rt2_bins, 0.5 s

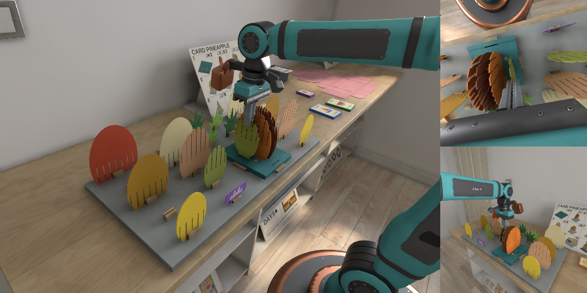R 462 178 165, 0 0 -100, -31 95 0, 1. Camera -91 628 520, 71 -46 -53, -51 -86 6

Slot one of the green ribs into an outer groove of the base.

0 128 128 121 128 128 128 255
